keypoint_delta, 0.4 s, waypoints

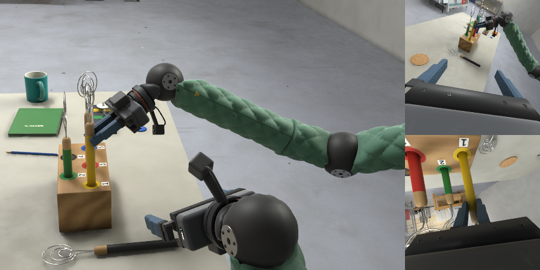R -215 527 1103, -73 50 -47, 54 0 -84, 19. L 3 446 701, -40 40 83, 87 -13 48, 110. Camera 750, 2 42 91, 100 -5 0

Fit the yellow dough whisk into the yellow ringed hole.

R500547500510500484489500516 L500500500500500500500500500
